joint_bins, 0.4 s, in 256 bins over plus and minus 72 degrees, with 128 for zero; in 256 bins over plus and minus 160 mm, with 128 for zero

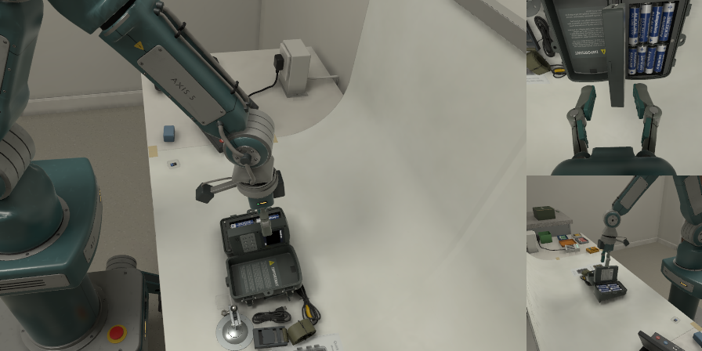R joints 12 20 119 5 31 -17, 469 -90 144, 17 0 -98, -2 100 0, 40. Base. Camera 348 -557 742, 16 69 -71, 98 -17 6

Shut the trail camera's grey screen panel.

125 131 128 120 125 139 101 128 128 128
